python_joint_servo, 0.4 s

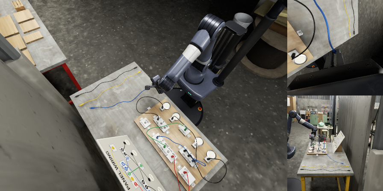R joints -8 27 94 -31 77 21, 433 -63 188, -16 -53 -83, 2 -85 53, 11. Torso joints 530. Base. Camera 841 326 1008, -32 -39 -87, -80 60 3
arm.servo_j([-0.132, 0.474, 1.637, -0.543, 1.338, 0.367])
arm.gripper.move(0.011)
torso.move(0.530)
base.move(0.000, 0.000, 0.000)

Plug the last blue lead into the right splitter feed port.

arm.servo_j([-0.386, 0.386, 1.733, -0.591, 1.056, 0.718])
arm.gripper.move(0.000)
